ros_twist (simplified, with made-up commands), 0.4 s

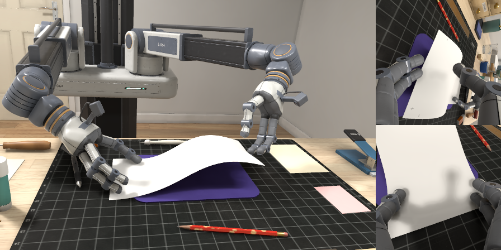R 796 90 21, 28 80 -52, 95 -29 7, 98, tips 0 -58 146, 12 57 146, -12 57 147. L 801 346 88, 61 -51 -61, 23 -62 75, 44, tips 0 30 146, 12 -29 147, -12 -32 148. Camera 1343 90 329, -91 20 -35, 18 98 8

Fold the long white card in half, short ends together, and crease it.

right_twist: {linear: {x: 0.000, y: 0.000, z: 0.000}, angular: {x: 0.00, y: 0.00, z: 0.00}}
right_gripper: {position: 0.100}
right_thumb: {thumb_x: 0.000, thumb_y: 0.000, thumb_z: 0.000}
right_index: {index_x: 0.000, index_y: 0.000, index_z: 0.000}
right_middle: {middle_x: 0.000, middle_y: 0.000, middle_z: 0.000}
left_twist: {linear: {x: -0.001, y: -0.049, z: 0.082}, angular: {x: -0.06, y: -0.02, z: -0.20}}
left_gripper: {position: 0.041}
left_thumb: {thumb_x: 0.000, thumb_y: 0.000, thumb_z: 0.000}
left_index: {index_x: 0.000, index_y: 0.000, index_z: 0.000}
left_middle: {middle_x: 0.000, middle_y: 0.007, middle_z: -0.003}
